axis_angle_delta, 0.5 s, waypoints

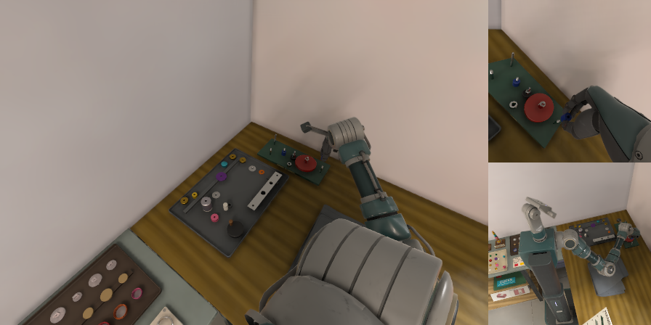R 278 -650 113, 1 0 -100, 37 -93 0, 9, tips 14 35 125, 24 59 126, 6 59 125, -10 43 56, -22 42 52. Base. Head -46 48. Camera 105 -63 683, 47 -48 -75, -72 -70 0

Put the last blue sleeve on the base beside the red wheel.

position: -0.2 -0.8 -3.0; rotation: -0.53 0.08 -0.85 1.1; gripper: 0.0; thumb: 0.1 0.9 -0.3; index: -0.2 -0.7 -0.2; middle: 0.0 -0.3 -0.1; ring: 0.0 0.0 0.0; little: 0.1 -0.1 0.1
base: 0.0 0.0 0.0
